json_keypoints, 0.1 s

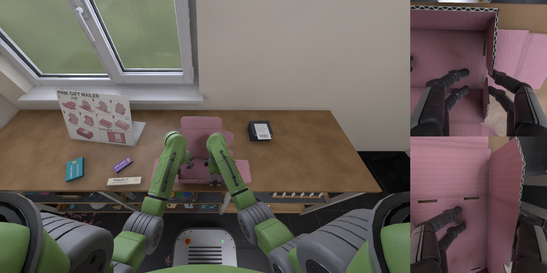R 403 -48 823, -20 0 -98, -98 1 20, 60, tips 19 -37 145, 18 39 147, -18 39 146, -18 -33 146. L 469 117 846, 11 0 -99, 1 100 0, 33, tips 19 25 147, 18 -25 147, -18 -25 147, -18 24 146. Base. Head 0 54. Camera 102 1 1608, 58 0 -81, 0 -100 0
{"right": {"points": [427.5, -47.9, 940.7, 442.6, -48.9, 815.1, 364.1, -48.0, 831.2], "thumb": [18.6, -36.9, 145.0], "index": [18.4, 39.3, 146.5], "middle": [-18.4, 39.1, 146.2], "ring": [-18.4, -32.7, 145.6]}, "left": {"points": [455.1, 117.9, 965.2, 469.0, 144.1, 845.9, 468.4, 90.8, 846.1], "thumb": [18.6, 24.6, 147.1], "index": [18.4, -24.6, 146.9], "middle": [-18.4, -25.2, 146.6], "ring": [-18.4, 23.9, 146.3]}, "base": [0.0, 0.0, 0.000], "head": [0.001, 0.949]}

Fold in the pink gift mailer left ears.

{"right": {"points": [426.8, -49.2, 928.1, 439.3, -49.5, 801.4, 356.8, -48.7, 821.8], "thumb": [18.5, -42.1, 146.8], "index": [18.4, 39.2, 146.5], "ring": [-18.4, -38.2, 146.7]}, "left": {"points": [463.6, 120.7, 964.3, 466.8, 147.0, 844.3, 466.2, 93.5, 844.4], "thumb": [18.7, 24.7, 147.1], "index": [18.4, -24.5, 146.9], "middle": [-18.4, -25.1, 146.7], "ring": [-18.4, 22.8, 146.1]}}
